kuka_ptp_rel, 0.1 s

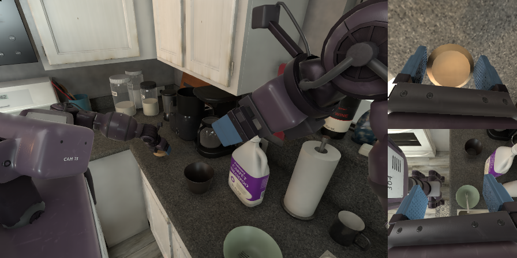R joints 82 59 -20 119 -57 82 -9, 389 -90 558, 0 73 -68, 98 12 13, 94. L joints 7 85 -27 111 46 -59 -105, 484 546 59, 42 28 -86, 58 -81 2, 78. Torso joints 301. Camera 174 -280 700, 45 73 -51, 85 -52 1

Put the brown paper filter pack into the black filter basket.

L: PTP_REL {A1 2.81, A2 -1.07, A3 0.03, A4 1.74, A5 0.97, A6 -5.07, A7 2.82}
L: GRIP(75.4)
